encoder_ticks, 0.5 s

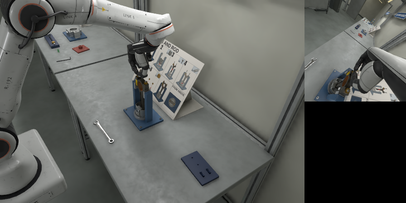R joints 2 26 87 -117 -82 102, 642 113 217, 1 0 -100, 12 99 0, 0, tips 25 51 156, 26 79 157, 9 63 107, -14 58 95, -31 56 85. Torso joints 530. Base. Camera 127 -633 778, 49 62 -62, 78 -62 0
2073,2344,3034,722,1119,3210,0,25,51,156,26,79,157,9,63,107,-14,58,95,-31,56,85,530,0,0,2048

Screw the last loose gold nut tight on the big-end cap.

2073,2344,3035,722,1120,3209,2,14,50,155,36,81,157,9,63,107,-14,58,95,-30,56,84,530,0,0,2048
